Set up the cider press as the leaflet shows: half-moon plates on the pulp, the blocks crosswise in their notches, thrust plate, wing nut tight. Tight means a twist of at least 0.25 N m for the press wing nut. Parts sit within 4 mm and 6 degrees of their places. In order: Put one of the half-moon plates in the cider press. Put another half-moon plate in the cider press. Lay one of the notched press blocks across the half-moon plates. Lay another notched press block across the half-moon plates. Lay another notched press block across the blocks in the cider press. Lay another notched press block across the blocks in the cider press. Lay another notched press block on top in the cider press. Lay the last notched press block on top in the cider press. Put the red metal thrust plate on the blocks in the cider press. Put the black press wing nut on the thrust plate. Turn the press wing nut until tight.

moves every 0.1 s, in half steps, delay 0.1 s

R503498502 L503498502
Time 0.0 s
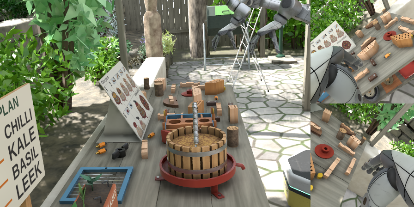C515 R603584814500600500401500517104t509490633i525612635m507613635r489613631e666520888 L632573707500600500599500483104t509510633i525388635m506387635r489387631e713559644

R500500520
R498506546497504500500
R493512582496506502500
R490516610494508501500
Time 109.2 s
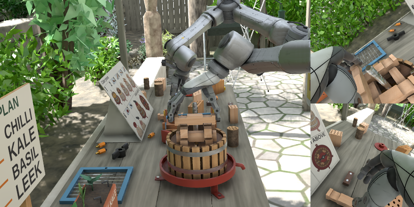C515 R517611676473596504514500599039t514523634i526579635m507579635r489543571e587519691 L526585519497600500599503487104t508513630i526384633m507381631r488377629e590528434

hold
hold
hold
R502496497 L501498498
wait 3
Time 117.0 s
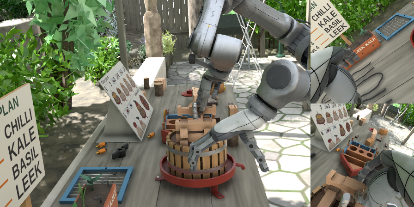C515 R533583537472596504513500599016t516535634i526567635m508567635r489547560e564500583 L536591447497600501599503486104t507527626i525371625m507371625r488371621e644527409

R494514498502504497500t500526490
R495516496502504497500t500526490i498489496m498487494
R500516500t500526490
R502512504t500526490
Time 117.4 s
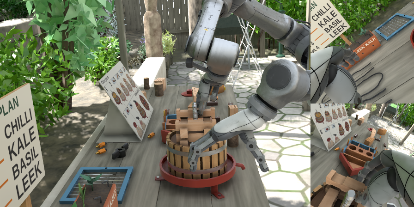C515 R532586536475597506515498599016t516535634i526567635m507567635r489547560e563504580 L536591447497600501599503486104t507527626i525371625m507371625r488371621e644527409

R502510504t500526490i498488496
R502508504t500527490m500486494
R502506501t500527490
Rt500527489
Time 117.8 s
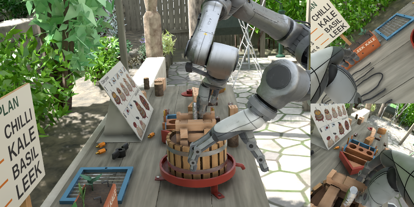C515 R532588536475597506515498599016t516534634i526567635m507567635r489547560e563505580 L536591447497600501599503486104t507527626i525371625m507371625r488371621e644527409

Rt500527489
Rt500527490
Rt500527490i497488496
Rt499521493i498491497m499490496
Rt500507498i500497499m500496499
R500500503t500499500i501500500m500501500
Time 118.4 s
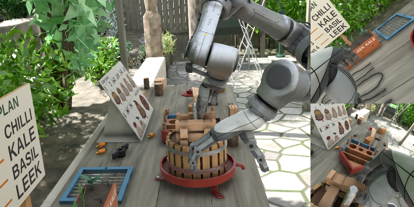C515 R532588536475597506515498599016t516534634i526567635m507567635r489547560e563505580 L536591447497600501599503486104t507527626i525371625m507371625r488371621e644527409

Ri500501500
R500498503i500501500m500501500
R503496502t500500499i500502500m500501500
R503492502t500498499i500503500m500504500
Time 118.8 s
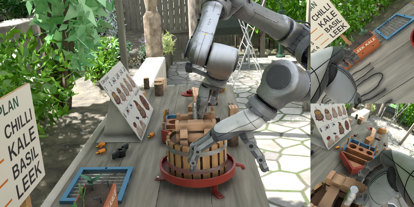C515 R532588536475597506515498599020t515532634i526568635m507568635r489547560e563505580 L536591447497600501599503486104t507527626i525371625m507371625r488371621e644527409

R507476508t499495499i500505500m500506500r500499503
R512458514t499496500r500499506
R516454535m500502501r500499506
R520462560t500500501i499501501r500499506
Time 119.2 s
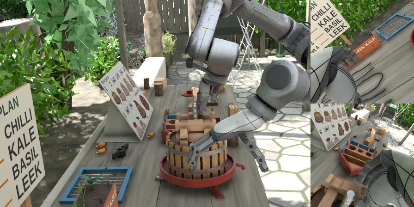C515 R533583538474596506515498599030t515528633i527573635m507574635r489545565e564500584 L536591447497600501599503486104t507527626i525371625m507371625r488371621e644527409

R518478593500500497500r500498505
R516492619i499500500e494468598
R510506637499502494500r500499502e494474608
R509514642500502493500
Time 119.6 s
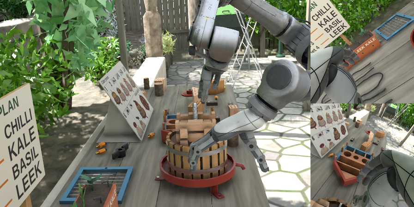C515 R536579557475597505514499599030t515528634i525574636m507574636r489543571e564492604 L536591447497600501599503486104t507527626i525371625m507371625r488371621e644527409

R506520642
R506522642502502494500
R507522645500502493500e510504620
R507520645e520504620
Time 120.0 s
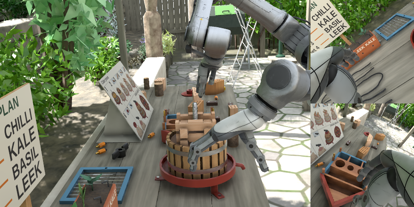C515 R537583582478597504515499599029t515528634i525574635m507574636r489543571e564491623 L536591447497600501599503486104t507527626i525371625m507371625r488371621e644527409

R507520645501500496500e526510619
R506520642501502496500e531516618
R505522644501502496500e540520617
R505522644501500496500e547528618
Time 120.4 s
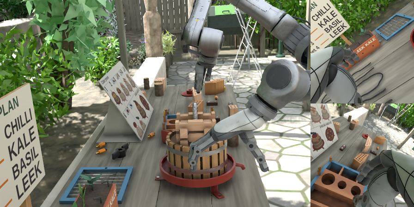C515 R539587611481598503515499599029t515528634i525574635m507574636r489543571e570492649 L536591447497600501599503486104t507527626i525371625m507371625r488371621e644527409

R507522645502500494500e553546627
R507522645502502494500
R505522644501502496500e570560617
R506522642501502496500e577560607
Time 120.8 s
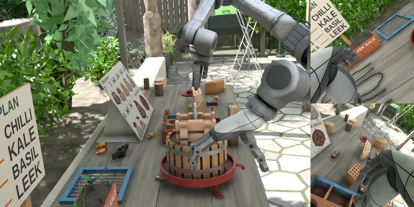C515 R540592643486599503515499599029t515528634i525574635m507574636r489543571e586503680 L536591447497600501599503486104t507527626i525371625m507371625r488371621e644527409

R508522643e584558595
R508522643501500496500e586556582
R505520644
R505522644501502496500
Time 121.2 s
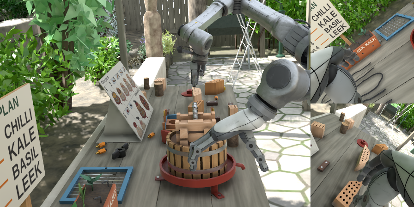C515 R541597672489599502515500599029t515528634i525574635m507574636r489543571e604515698 L536590447497600501599503486104t507527626i525371625m507371625r488371621e644527409

R507522645
R508520643502500497500
R508520643502500497500
R508520643501500496500
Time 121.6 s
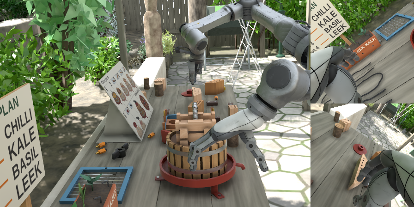C515 R542601700492600501516500599029t515528634i525574635m507574636r489543571e618522706 L536590447497600501599503486104t507527626i525371625m507371625r488371621e644527409

R508522643
R506520642501502498500
R506520642502502497500
R508520643502500497500
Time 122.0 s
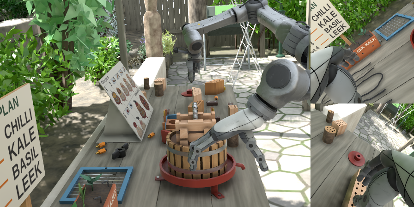C515 R543606729495600500517501599029t515528634i525574635m507574636r489543571e623525708 L536590447497600501599503486104t507527626i525371625m507371625r488371621e644527409

R508520643502500497500
R509518642501500498500
R507518638501500498500
R506516629501500498500e446526492
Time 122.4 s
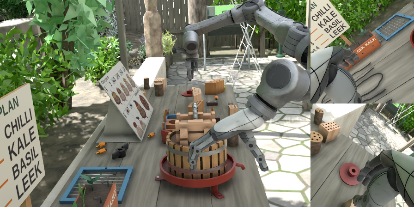C515 R544610758498600499517501599029t515528634i525574635m507574636r489543571e616526707 L536590447497600501599503486104t507527626i525371625m507371625r488371621e644527409

R504512605504500498500e449534494
R505510576
R504504541
hold
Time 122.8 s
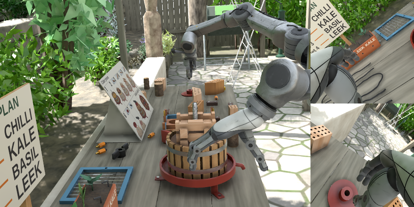C515 R545613777500600499517501599029t515528634i525574635m507574636r489543571e609532706 L536590447497600501599503486104t507527626i525371625m507371625r488371621e644527409

R502496501502500501500
hold
hold
hold
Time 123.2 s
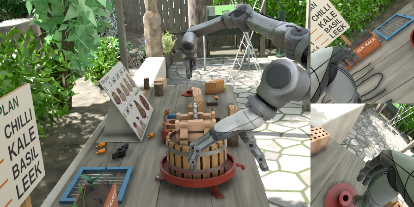C515 R545613778500600500517500599029t515528634i525574635m507574636r489543571e609532706 L536590447497600501599503486104t507527626i525371625m507371625r488371621e644527409

hold
R502496497
R504496495
hold
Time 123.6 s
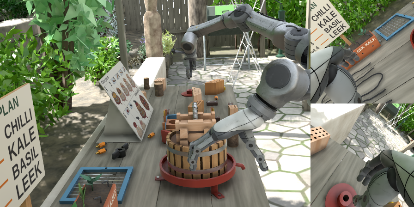C515 R545613778500600500517500599029t515528634i525574635m507574636r489543571e609532706 L536590447497600501599503486104t507527626i525371625m507371625r488371621e644527409

hold
hold
R504514498t499496500i500503500m499503500
R506534499t499493500i500507500m499507500
R506556499t498490500i500510500m500510500
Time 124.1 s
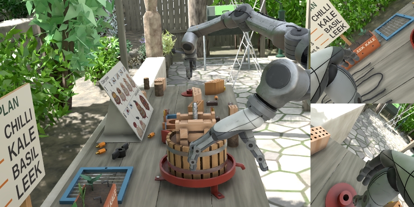C515 R545616777500600500517500599033t515526634i525575635m507575636r489543571e608533706 L536590447497600501599503486104t507527626i525371625m507371625r488371621e644527409

R504568498m500508500
R504572498
R504564498
R504548498
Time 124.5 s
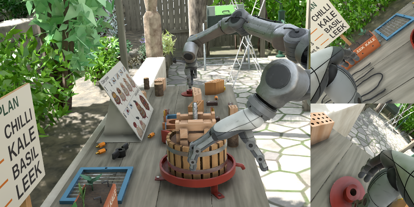C515 R545630777500600500517500599050t513518634i525584635m507584636r489543571e603540705 L536590447497600501599503486104t507527626i525371625m507371625r488371621e644527409

R504532498
R502514497
R501502498
hold
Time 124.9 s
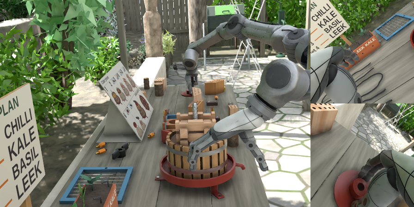C515 R546636777500600500517500599051t513517634i525584635m507585635r489543571e602542705 L536590447497600501599503486104t507527626i525371625m507371625r488371621e644527409

hold
Rt501505500i500497500m500497500
Rt501509500i500493500m500493500
Rt502512500i500490500m500490500
Rt502512500i500489500m500489500
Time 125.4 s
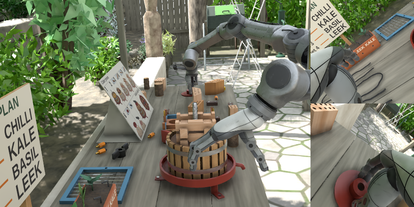C515 R546636777500600500517500599042t514522634i525579635m506580635r489543571e602542705 L536590447497600501599503486104t507527626i525371625m507371625r488371621e644527409

R503500500501500498500t502511500i500489500m500489500
Rt500506498i500498499m500499499
Rt502519494i498492497m500495497r500500497
Rt503532488i498486495m500489494
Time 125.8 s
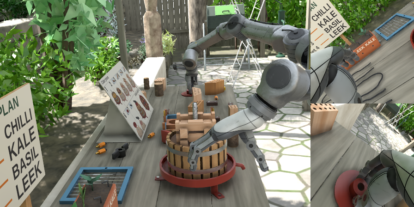C515 R546636777500600500517500599031t515526635i526574636m507573635r489543571e602543705 L536590447497600501599503486104t507527626i525371625m507371625r488371621e644527409

Rt503533487i498484495m500487494r500500497
Rt503534487i498481494m499485494r500500497
Rt503533488r500500497
Rt503533488r500500497
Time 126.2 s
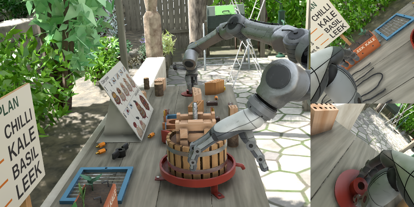C515 R546636777500600500517500599027t515529634i526574635m506572634r489543567e602542705 L536590447497600501599503486104t507527626i525371625m507371625r488371621e644527409

Rt503533488r500501497
R503486500t503533488m500486495r500501497
R502464501t503533488r500501497
R501434498t503533488
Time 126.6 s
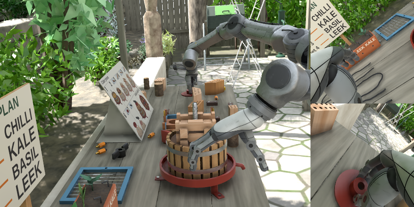C515 R546635777500600500517500599027t515529634i527574635m506572634r489544563e602542705 L536590447497600501599503486104t507527626i525371625m507371625r488371621e644527409

R502410494t503533487r500501498 L504498495500500500500
R503396480500498500500t503533487
R500400460500496500500t503533487r500502499
R495414429500492500500t503533487 L503500500
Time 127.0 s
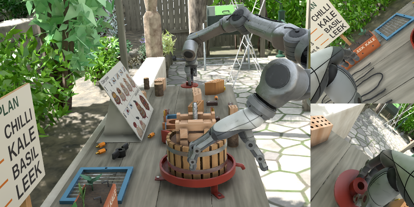C515 R546621776500600500516500599027t515530634i527574635m507571635r489545561e608534706 L536590447497600501599503486104t507527626i525371625m507371625r488371621e644527409

R492434397499488502500t503532487
R492450374498484499500t503532487i496481494
R493460365498482499500t503532487
R491464361498482499500t503532488i497480494
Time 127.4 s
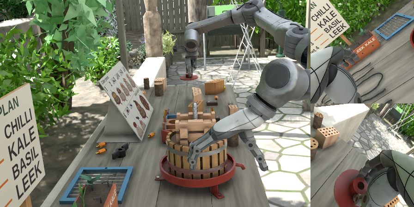C515 R544606755500600501507499600027t515530634i526574635m506571635r489547560e624526708 L536590447497600501599503486104t507527626i525371625m507371625r488371621e644527409

R491468361498484499500t503532488
R492468364498484499500t503532488
R491468361497482500500t503532488
R491466361497482500500t503532488
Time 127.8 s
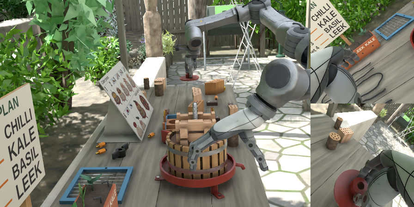C515 R542601731500600502497498600027t515530634i526574635m506571635r489547560e627525708 L536590447497600501599503486104t507527626i525371625m507371625r488371621e644527409

R491468361498482499500t502532488
R491468361498482499500t502532488
R491468361497482498500t502532488
R491468361497482498500t502532488e440480480
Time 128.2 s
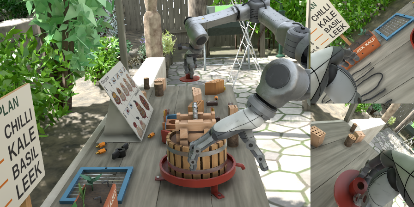C515 R540595700499600501483499598027t515530634i526574635m506571635r489547560e621524707 L536590447497600501599503486104t507527626i525371625m507371625r488371621e644527409

R491468361498484499500t502532488
R491464361500484500500t502532488
R494470361498482499500t502532488
R493470362498482499500t502532488
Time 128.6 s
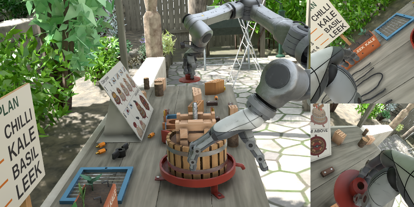C515 R537589672499600501471499596027t515530634i526574635m506571635r489547560e607519701 L536590447497600501599503486104t507527626i525371625m507371625r488371621e644527409

R493468362498482499500t502532488e409466442
R493468362498482499500t502532488e409462432
R491468361498482499500t502532488m500487495e407464423
R493468362498482499500t502532488e411468419
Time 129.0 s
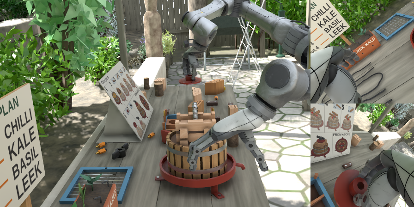C515 R535584644500600501460499591027t515530634i526574635m506571635r489547560e589512689 L536591447497600501599503486104t507527626i525371625m507371625r488371621e644527409

R495468364498482499500t502532488e414470411
R495468364498482499500t502532488e420472403
R493468362498484499500t502532488e425474397
R492470364497484500500t502532488e434474391
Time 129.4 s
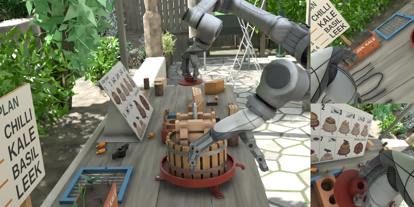C515 R533578617500600501449499586027t515530634i526574635m507571635r489547560e573506670 L536591447497600501599503486104t507527626i525371625m507371625r488371621e644527409

R492468364499482502500t502532488e450460383
R495468366499482502500t502532488e463458380
R495468366497482500500t502532488e467468383
R493468365497482500500t502532488e469482384
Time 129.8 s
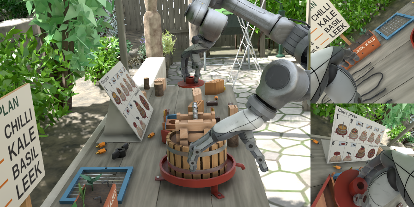C515 R531572589500600501439499579027t515530634i526574635m507571635r489547560e564498646 L536591447497600501599503486104t507527626i525371625m507371625r488371621e644527409

R491470368497482500500t502532488e473490385
R493470370497482500500t502532488e481494386
R494470368499482502500t502532488e489496384
R494472368499482502500t502532488e493502382
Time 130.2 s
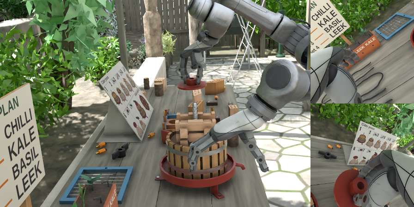C515 R529567561500600501430500571027t515530634i526574635m507571635r489547560e560496622 L536591447497600501599503486104t507527626i525371625m507371625r488371621e644527409

R494476368497482500500t502532488e499506384
R493484380497484500500t502532488
R493492402498488503500t502532488
R496506435498490503500t502532488
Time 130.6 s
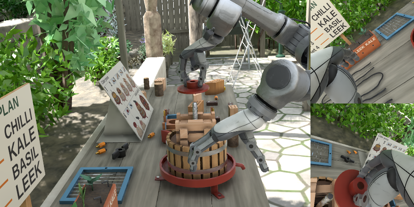C515 R528563538501600502423500564027t515530634i526574635m507571635r489547560e560497605 L536591447497600501599503486104t507527626i525371625m507371625r488371621e644527409

R498522469t502532488
R500526493t502532488
R500514503t502532488
Rt502532488
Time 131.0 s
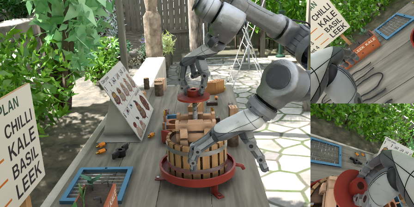C515 R527568528500600501420499560027t515530634i526574635m507571635r489547560e559500597 L536591447497600501599503486104t507527626i525371625m507371625r488371621e644527409

Rt502532488
Rt502532488
Rt501532488
Rt501532488i497479493
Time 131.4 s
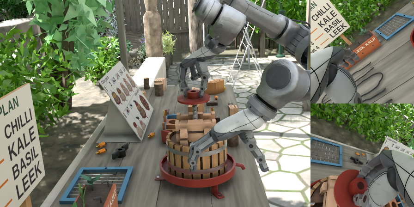C515 R527568528500600501420499560027t515530634i526574635m507571635r489547560e559500597 L536591447497600501599503486104t507527626i525371625m507371625r488371621e644527409

R502496507t501532488
Rt501532488
Rt501532488
R502494504t501532488
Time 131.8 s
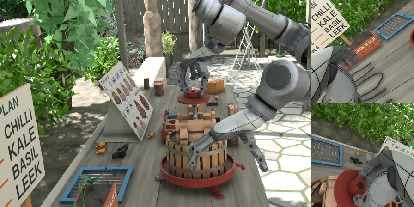C515 R527568529500600501420499560027t515530634i527574635m507571635r489547560e559500597 L536591447497600501599503486104t507527626i525371625m507371625r488371621e644527409

Rt501532488
Rt501532488
R505498504t501532488
R506502505497500500500t501532488
R508504503t501532488
R505504504497500500500t501532488
R505504504t501532488
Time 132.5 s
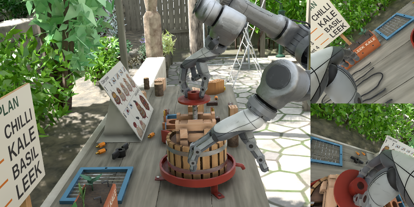C515 R527569529500600500420500560027t515530634i527574635m507571635r489547560e559501598 L536591447497600501599503486104t507527626i525371625m507371625r488371621e644527409

R503504502t501532488
R503506502t501532488
R503506502t501532488
R503506502t501532488
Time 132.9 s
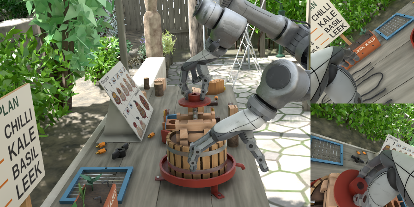C515 R527571529500600499420500560027t515530634i527574635m507571635r489547560e558502598 L536591447497600501599503486104t507527626i525371625m507371625r488371621e644527409

R503506502t501532488
R502506504t501532488
R502506504t501532488
R502506504t501532488m499488495
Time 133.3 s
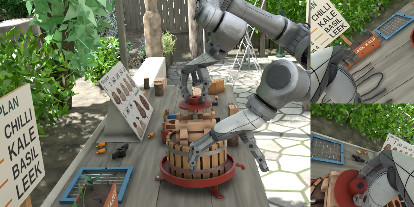C515 R528573529500600499420500560027t515530634i527574635m507571635r489547560e558502598 L536591447497600501599503486104t507527626i525371625m507371625r488371621e644527409

R503508502t501531488
R503508502t501531488
R503506502t501531488
R503506502t501531488
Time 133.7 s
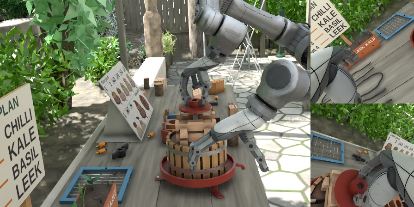C515 R528576529499600499420500560027t515530634i526574635m506571635r489547560e557504597 L536591447497600501599503486104t507527626i525371625m507371625r488371621e644527409

R503506502t501531488
R503506502t501531488
R503506502t501531488
R503506502t501531488
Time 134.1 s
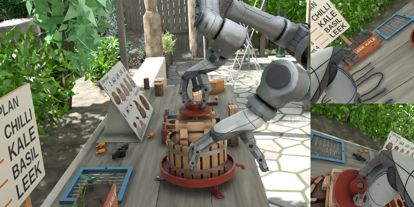C515 R528578529500600499420500560027t515530634i526574635m506571635r489547560e557505597 L536591447497600501599503486104t507527626i525371625m507371625r488371621e644527409

R503506502t501531488
R503506502t501531488
R502508504t501531489
R502508504t501531489
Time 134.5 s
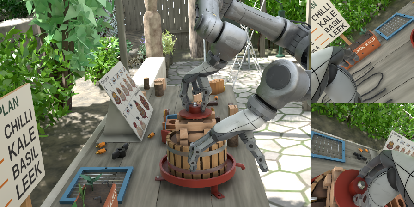C515 R528581529499600499420500560027t515530634i526574635m506571635r489547560e556506597 L536591447497600501599503486104t507527626i525371625m507371625r488371621e644527409

R502506504t501531489
R503506502t501531489
R503506502t501532488
R503504502t501532488i496479493m500488496
